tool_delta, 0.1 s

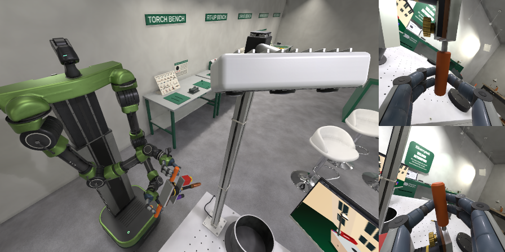R -74 680 511, 43 -18 -88, -84 -43 -32, 17, tips 0 -20 144, 12 14 145, -12 15 145. L -172 913 432, 47 -13 -87, -80 -47 -37, 17, tips 0 16 144, 12 -18 146, -12 -18 146. Base. Camera 1866, 1 59 81, 100 -1 0

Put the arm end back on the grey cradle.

R503501499500500500485t500531484i500479490m500479491 L501500499500500500486t500471484i500525489m500525489 B505512544
